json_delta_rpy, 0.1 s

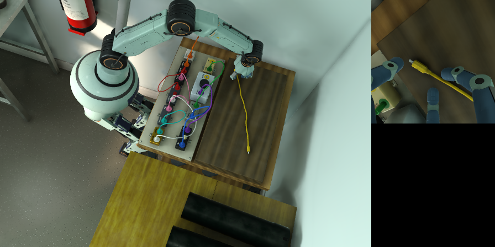R 503 190 855, -8 20 -98, 44 -87 -21, 51, tips 0 -56 147, 19 11 147, -20 11 146. Base. Camera 440 -784 2196, -7 43 -90, 95 31 8

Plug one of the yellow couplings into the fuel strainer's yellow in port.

{"arm": {"position": {"x": 0.5, "y": -0.4, "z": 3.6}, "rotation": {"roll": -2.9, "pitch": -1.3, "yaw": 0.4}}}
